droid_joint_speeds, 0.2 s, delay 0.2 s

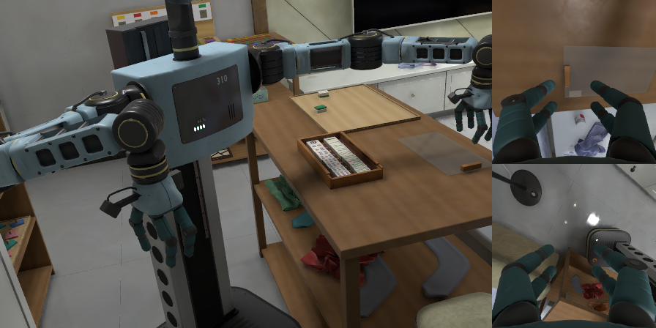R joints 92 83 -77 124 -81 102 41, 373 -329 189, 0 0 -100, -100 -1 -1, 56, tips 19 -36 131, 19 36 131, -19 36 131, -19 -36 131. L joints 89 60 -88 49 83 -97 -41, 501 561 116, -12 8 -99, -86 49 14, 49, tips 18 31 131, 19 -34 131, -19 -34 131, -19 34 131. Torso joints 605. Base. Camera 1003 -664 648, -69 59 -42, 68 72 -11

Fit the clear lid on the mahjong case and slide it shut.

[0.00, 0.01, 0.00, 0.00, 0.00, 0.00, 0.00, 0.50, 0.000, 0.000, 0.000, 0.000, 0.000, 0.000, 0.000, 0.000, 0.000, 0.000, 0.000, 0.000, -0.25, -0.08, 0.04, -0.14, 0.02, 0.23, -0.04, 0.64, 0.000, 0.000, 0.000, 0.000, -0.004, 0.000, 0.000, -0.004, 0.000, 0.000, 0.005, 0.000, 0.000, 0.000, 0.000, 0.00]
